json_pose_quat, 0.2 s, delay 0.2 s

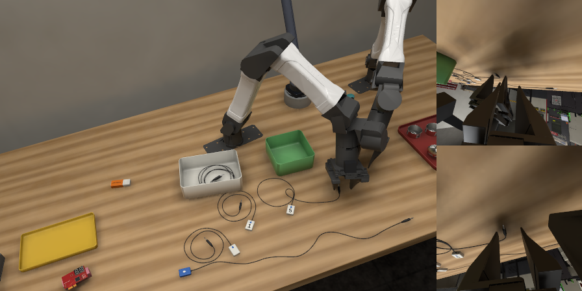R 403 -124 836, 37 -17 -91, 47 88 2, 44. L 385 -40 869, 38 -64 -67, 84 53 -3, 34. Camera 910 -663 1738, -66 24 -71, 44 89 -11
{"right": {"position": [0.403, -0.124, 0.836], "rotation": [0.204, 0.236, 0.949, -0.041], "gripper": 0.044}, "left": {"position": [0.385, -0.040, 0.869], "rotation": [0.347, 0.435, 0.804, -0.209], "gripper": 0.034}}

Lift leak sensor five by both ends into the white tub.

{"right": {"position": [0.402, -0.155, 0.869], "rotation": [0.216, 0.268, 0.937, -0.054]}, "left": {"position": [0.392, -0.053, 0.872], "rotation": [0.349, 0.398, 0.827, -0.189]}}
